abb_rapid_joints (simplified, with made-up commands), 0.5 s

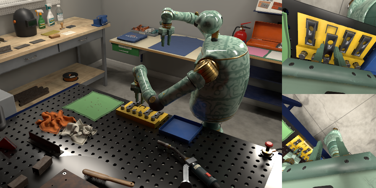R joints 122 59 -95 111 -116 129 -137, 406 -287 366, 0 -1 -100, -58 -81 0, 42. L joints 52 17 -53 93 102 -139 6, 465 95 90, 0 0 -100, -98 22 0, 29. Torso joints 388. Base. Camera -92 1675 1026, 29 -84 -47, -94 -33 1
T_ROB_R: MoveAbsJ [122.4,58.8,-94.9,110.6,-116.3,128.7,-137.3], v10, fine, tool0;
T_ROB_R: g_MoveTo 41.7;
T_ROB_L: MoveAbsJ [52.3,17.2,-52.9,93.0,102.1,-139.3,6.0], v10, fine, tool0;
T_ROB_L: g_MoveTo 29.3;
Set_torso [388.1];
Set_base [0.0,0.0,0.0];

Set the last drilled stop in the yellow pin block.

T_ROB_R: MoveAbsJ [122.4,58.8,-94.8,110.6,-116.3,128.7,-137.4], v10, fine, tool0;
T_ROB_L: MoveAbsJ [47.6,14.3,-52.4,88.8,91.1,-132.5,-3.5], v100, fine, tool0;
T_ROB_L: g_MoveTo 15.2;
